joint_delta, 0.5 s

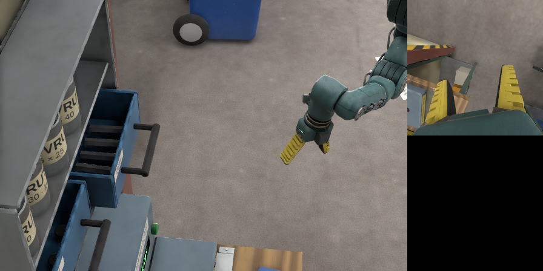R joints 29 -32 85 65 -9 -115 -65, 254 -247 991, -4 -15 -99, -54 84 -11, 92. Torso joints 349. Base. Camera 1528 -370 2293, -71 -8 -70, -11 99 0

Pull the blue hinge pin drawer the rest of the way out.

R499503500498500500501500 B553499470
